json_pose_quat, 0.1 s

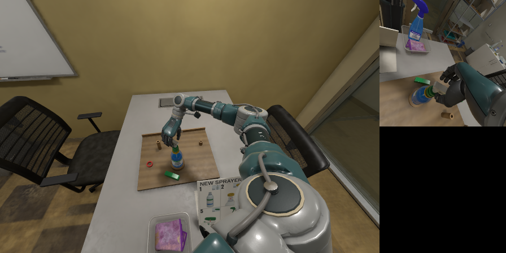R 504 -265 286, -3 1 -100, -26 96 1, 38, tips 15 20 124, 20 73 126, 4 73 125, -13 73 121, -28 76 109. Base. Head -39 47. Camera 117 -55 871, 53 -43 -73, -63 -78 0
{"arm": {"position": [0.504, -0.265, 0.286], "rotation": [0.016, 0.133, -0.991, -0.005], "gripper": 0.038, "thumb": [0.015, 0.020, 0.124], "index": [0.020, 0.073, 0.126], "middle": [0.004, 0.073, 0.125], "ring": [-0.013, 0.073, 0.121], "little": [-0.028, 0.076, 0.109]}, "base": [0.000, 0.000, 0.000], "head": [-0.682, 0.818]}

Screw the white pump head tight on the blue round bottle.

{"arm": {"position": [0.503, -0.266, 0.279], "rotation": [0.016, 0.144, -0.989, 0.000], "gripper": 0.039, "index": [0.020, 0.074, 0.126]}}
